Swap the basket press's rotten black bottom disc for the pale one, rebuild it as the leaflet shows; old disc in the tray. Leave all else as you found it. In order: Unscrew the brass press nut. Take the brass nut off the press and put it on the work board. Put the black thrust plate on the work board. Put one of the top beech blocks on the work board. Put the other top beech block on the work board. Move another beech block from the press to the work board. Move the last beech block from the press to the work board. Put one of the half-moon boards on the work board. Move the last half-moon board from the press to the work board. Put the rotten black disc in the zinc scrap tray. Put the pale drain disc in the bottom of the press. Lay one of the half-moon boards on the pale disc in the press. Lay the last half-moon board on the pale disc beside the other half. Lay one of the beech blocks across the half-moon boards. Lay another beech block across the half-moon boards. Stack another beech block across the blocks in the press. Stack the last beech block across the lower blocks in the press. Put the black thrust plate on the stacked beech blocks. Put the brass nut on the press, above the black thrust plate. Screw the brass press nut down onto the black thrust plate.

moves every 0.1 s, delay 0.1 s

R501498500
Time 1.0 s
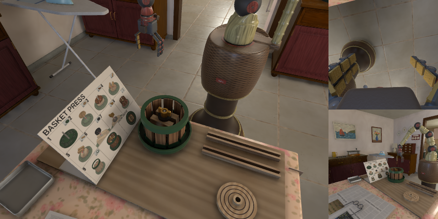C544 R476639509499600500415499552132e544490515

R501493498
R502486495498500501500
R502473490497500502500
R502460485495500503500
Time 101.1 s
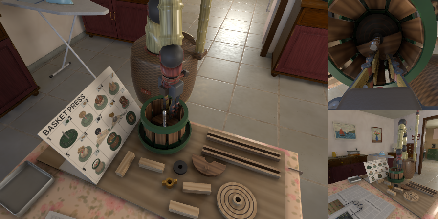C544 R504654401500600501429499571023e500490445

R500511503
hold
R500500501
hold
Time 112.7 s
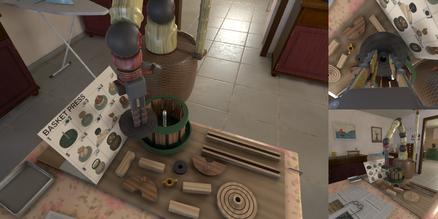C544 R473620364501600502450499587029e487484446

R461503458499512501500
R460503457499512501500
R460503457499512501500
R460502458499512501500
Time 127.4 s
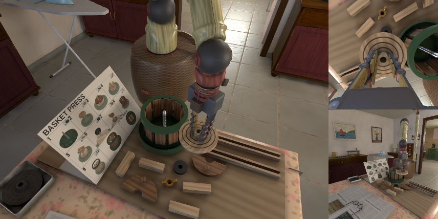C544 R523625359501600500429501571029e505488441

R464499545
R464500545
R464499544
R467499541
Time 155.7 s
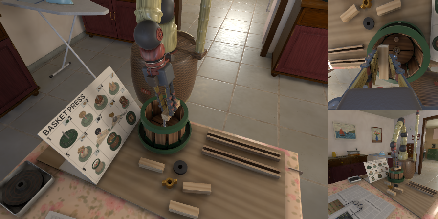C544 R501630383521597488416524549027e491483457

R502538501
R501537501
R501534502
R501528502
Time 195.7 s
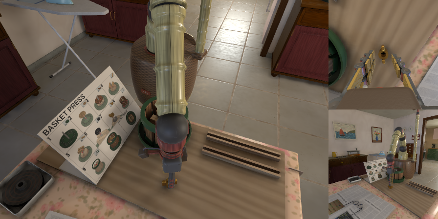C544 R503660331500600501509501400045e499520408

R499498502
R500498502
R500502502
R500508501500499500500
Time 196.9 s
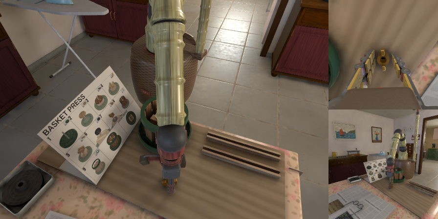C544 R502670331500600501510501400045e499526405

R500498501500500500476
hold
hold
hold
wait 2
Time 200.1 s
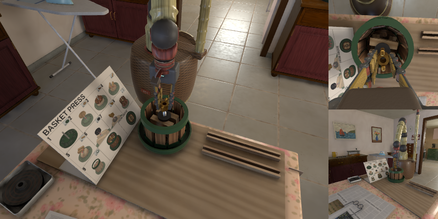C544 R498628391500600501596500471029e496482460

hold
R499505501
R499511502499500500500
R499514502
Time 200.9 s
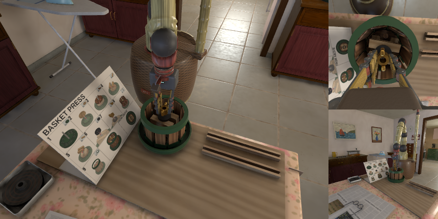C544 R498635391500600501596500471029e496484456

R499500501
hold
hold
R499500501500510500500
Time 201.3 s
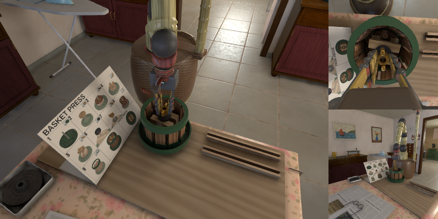C544 R498636391500600501596500471029e496485455

R499500501500521500500
R499500501500538500500
R499500501500551501500
R499500501500558501500
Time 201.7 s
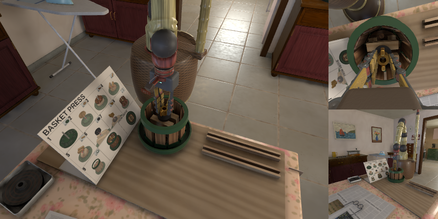C544 R498636391501600501579500438029e496485455

R499500502500560501500
R499500502500560501500
R499500502500561501500
R499500502500561501500
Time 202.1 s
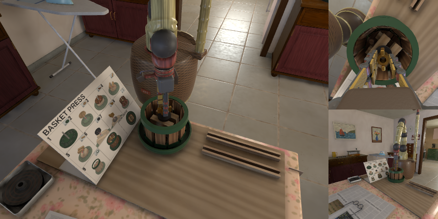C544 R498636390501600501498501400029e496485455

R499499502500560501500
R500499502500560501500
R500499502500560501500
R500499502500560501500
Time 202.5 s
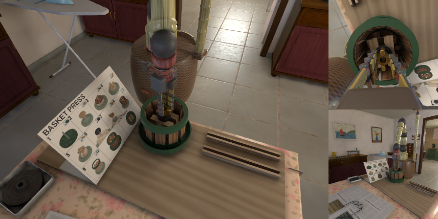C544 R498636390500600500432501427029e496485455

R500499502500560501500
R500499501500560501500
R500499501500559501500
R500499501500559501500
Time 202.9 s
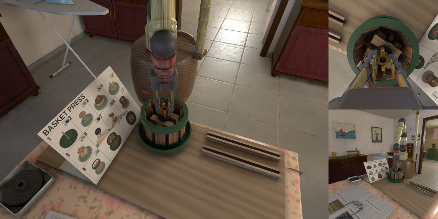C544 R498636391500600501400500501029e496484455

R500499501500560501500
R500499501500560501500
R500499501500560501500
R500499501500560501500
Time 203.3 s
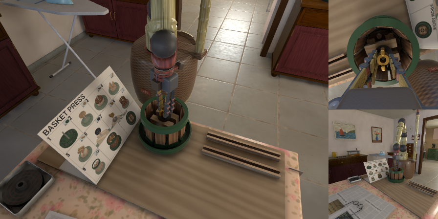C544 R498636391500600500442500581029e496485455

R500498501500559501500
R500498501500559501500
R500498501500560501500
R500498501500560501500
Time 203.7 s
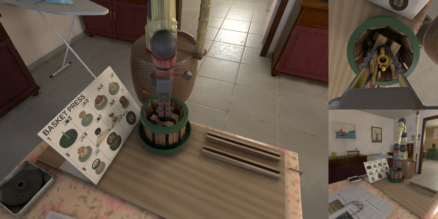C544 R498636391500600500510500599029e496484455

R500498501500560500500
R499498501500560500500
R499498501500557501500
R499498501500546501500
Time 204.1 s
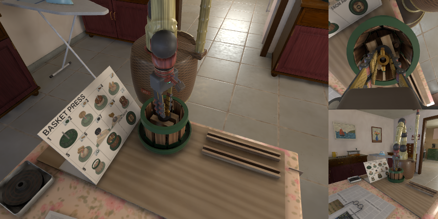C544 R498636391501600500580499559029e496484455

R499498501500532500536
R499498501500517500500
hold
hold
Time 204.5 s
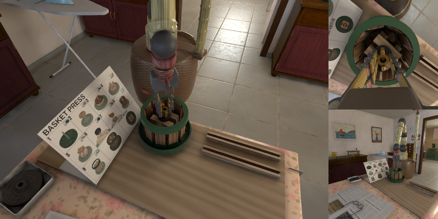C544 R498636391501600501597499524029e496484454

hold
hold
hold
hold
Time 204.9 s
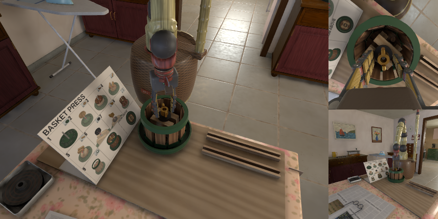C544 R498636390501600501597499524057e496484454

hold
hold
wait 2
R500499501500485500500
R500499501500468500500
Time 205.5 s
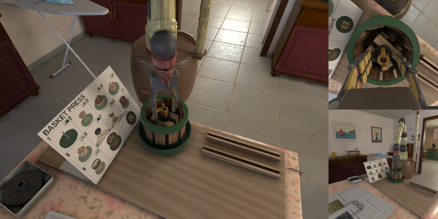C544 R498636391500600501595499530065e496485454

R500498501500453499500
R500498502499445499500
R499498502499441499500
R499498502500441499500
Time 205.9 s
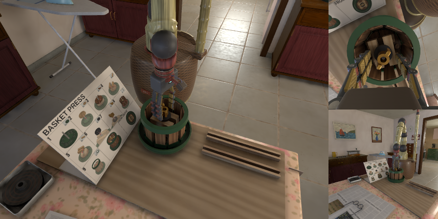C544 R498636391500600500551500586065e496484455

R499498501500441499500
R500499501500441499500
R500499501500440499500
R500498501500440499500
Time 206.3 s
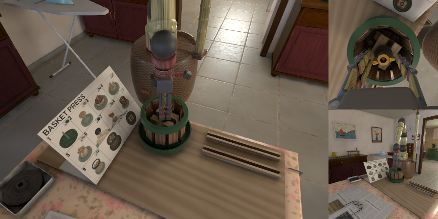C544 R498636391500600501482499598065e496485454

R499498501499441499500
R499498502499441499500
R499498502500441499500
R500498502500440499500
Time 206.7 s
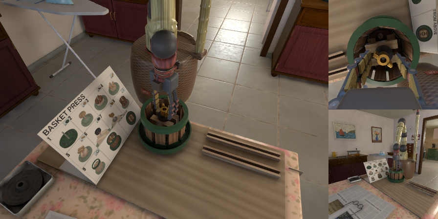C544 R498636391500600501410500544065e496484455

R500499501500441499500
R500499501499441499500
R500499501499441499500
R500498502499440499500
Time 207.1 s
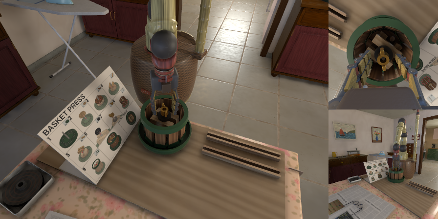C544 R498636390501600501407501463065e496485454

R499498502500440499500
R499498501500441500500
R499499501499441499500
R500498501499442499500
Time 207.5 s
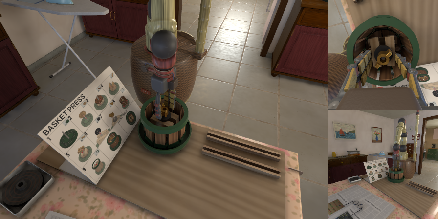C544 R498636390500600501465501406065e496485454

R500498502499448499500
R500498501500458500500
R500499501500475500500
R500499501500490500500
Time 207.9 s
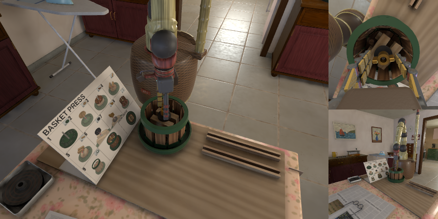C544 R498636391500600501520501402065e496485455

hold
R499498502500500500481
hold
hold
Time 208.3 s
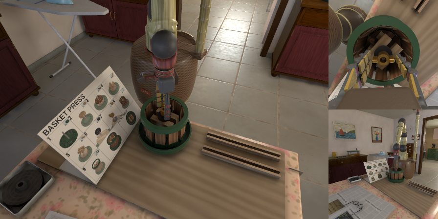C544 R498636391500600501525501403065e496485454

hold
hold
hold
hold
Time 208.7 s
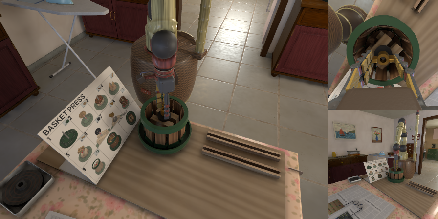C544 R498636391500600501524501403056e496485454

hold
R500498501500503500500
R500498501500516500500
R500499501500531500500
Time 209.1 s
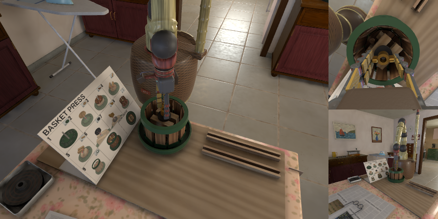C544 R498636391500600501521501402055e496485454

R500499501500546500500
R500499501500554501500
R500499501500558501500
R500499501500559501500
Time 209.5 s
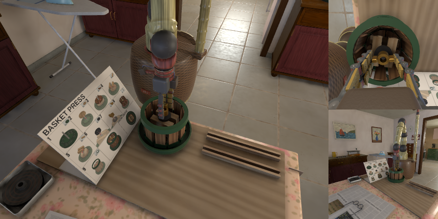C544 R498636391500600501458501409055e496485454

R500499501500560501500
R500499501500560501500
R500499501500560501500
R500499501500559501500
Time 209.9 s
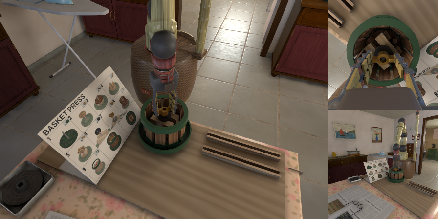C544 R498637391501600501402501480055e496485454

R500499501500559501500
R500499501500559501500
R499499501500560502500
R499499501500560502500
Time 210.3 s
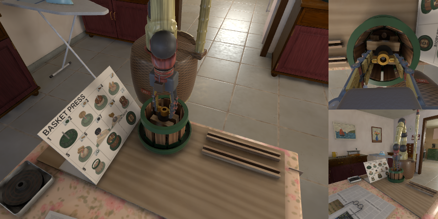C544 R498637391501600501413501550055e496485454

R499499501500560501500
R499499501501559501500
R499499501501559501500
R499499501501559501500
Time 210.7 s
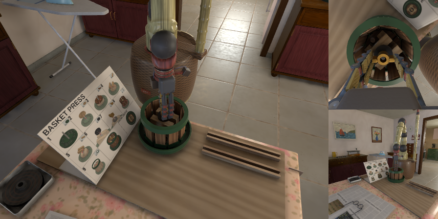C544 R498637391501600500489500599055e496484454

R499499501501560501500
R499499501501560501500
R499499501501560501500
R499499501501558501500
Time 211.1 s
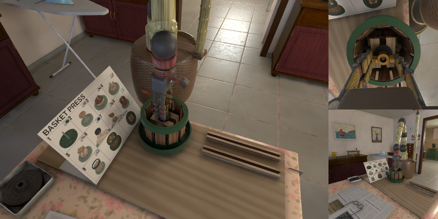C544 R498637390500600500566500575055e496484454

R499499502501552501500
R499499502500542500510
R499498502500525500500
R499498502500510500500
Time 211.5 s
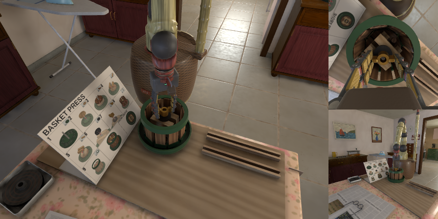C544 R498637390500600500597500525055e496484454

hold
hold
hold
R500499501
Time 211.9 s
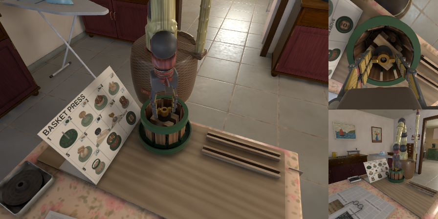C544 R498637391500600500597500524065e496484454

hold
hold
hold
R500498501500485500500
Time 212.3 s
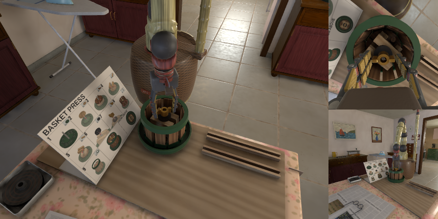C544 R498637391500600500597500524065e496484454

R500498501500468500500
R500498501500453499500
R500499502500445499500
R499499502500441499500
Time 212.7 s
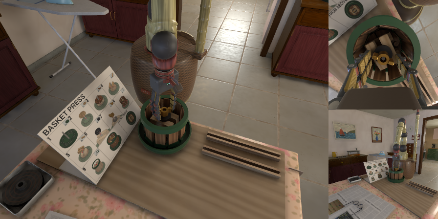C544 R498637390500600501568499573065e496485454

R499498502500441499500
R499498501500441499500
R500498501499441499500
R500499502499440499500
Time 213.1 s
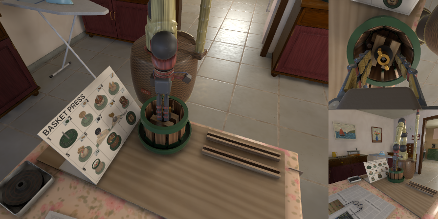C544 R498637390500600501492499600065e496485454

R500498502500440499500
R499498501500441499500
R499498501500441499500
R499499502500441499500
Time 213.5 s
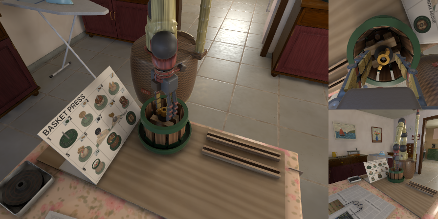C544 R498637390501600501421500561065e496485454

R500499502499440499500
R500499501499440499500
R500498501499441499500
R500498501500441500500
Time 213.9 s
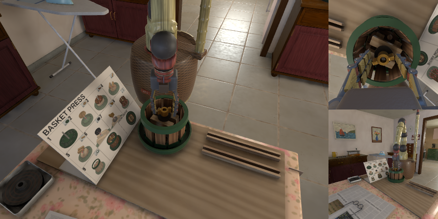C544 R498637391501600500402501483065e496485454

R499498501500441500473
R499499502500440499500
R500499502500441499500
R500499502499441499500
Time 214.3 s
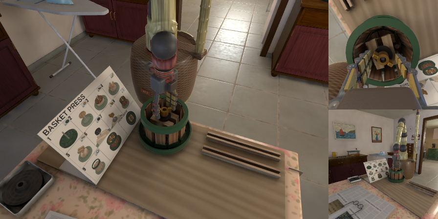C544 R498637391500600501446501416065e496485454

R500498501499442499500
R500498501500448499500
R500498501500458499500
R500499501500475500500
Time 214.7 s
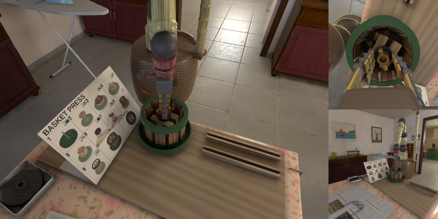C544 R498637390500600501509501400044e496485454

R499499502499490500500
hold
R499498502500500500482
hold
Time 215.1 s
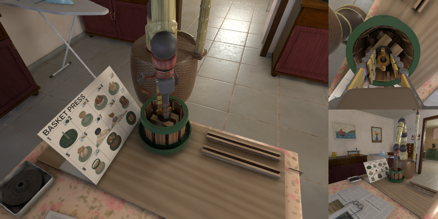C544 R498637391500600501524500403038e496485454

hold
hold
hold
R500498502
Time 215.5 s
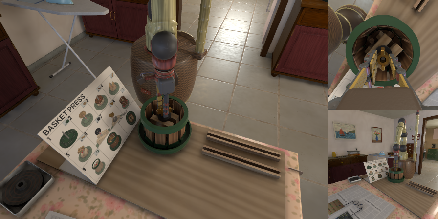C544 R498637390500600501524501403030e496485454

hold
hold
R500498502500503500500
R500498502500516500500
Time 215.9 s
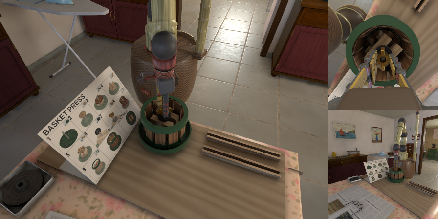C544 R498637390500600501523501403029e496485454

R500498502500531500500
R500498502500546500500
R500498502500555500500
R500498502500559501500
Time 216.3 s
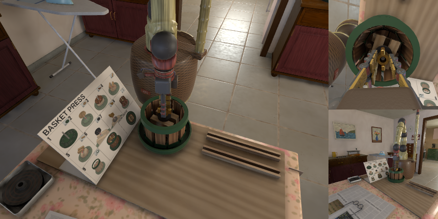C544 R498637391500600501468501405029e496485454

R500498501500560501500
R500498501500560501500
R500498501500560501500
R500498501500560501500
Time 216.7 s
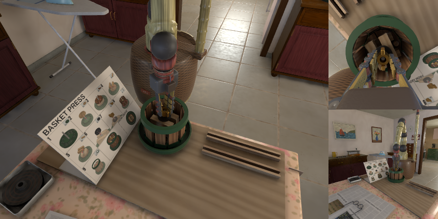C544 R498637391500600501408501460029e496485453

R500498501500560501500
R500499501500560501500
R500499501500560501500
R500499501500559502500
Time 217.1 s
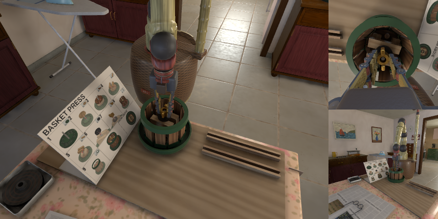C544 R498637391501600501405501532029e496485453

R500498501500559502500
R500499501500560501500
R499499500500560501500
R499499501500560501500
